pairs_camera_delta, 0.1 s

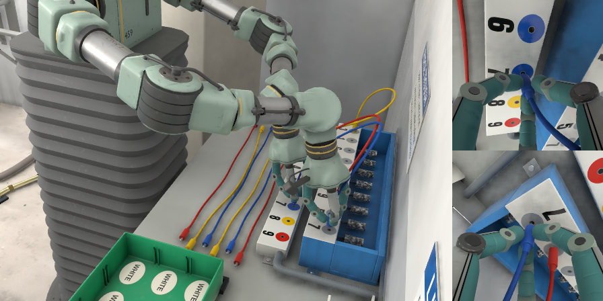R 216 135 968, 21 88 43, -8 -42 90, 12, tips 0 -13 146, 13 7 147, -13 5 146. L 162 101 1115, 17 92 36, 93 -28 26, 12, tips 0 14 146, 13 -7 146, -12 -6 146. Base. Camera 730, 4 -85 -52

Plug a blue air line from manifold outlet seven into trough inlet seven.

R: position x=+0 y=+5 z=+3 rotation rx=+0.7 ry=-1.3 rz=+2.1 grip=-4 thumb thumb_x=+0 thumb_y=+1 thumb_z=+0 index index_x=-2 index_y=-1 index_z=-1 middle middle_x=+3 middle_y=-1 middle_z=-2 | L: position x=+0 y=+4 z=+2 rotation rx=+1.6 ry=-0.8 rz=+1.5 grip=-4 thumb thumb_x=+0 thumb_y=-1 thumb_z=+0 index index_x=-2 index_y=+1 index_z=-1 middle middle_x=+1 middle_y=+0 middle_z=+0 | base forward=+0 left=+0 turn_left=+0.0
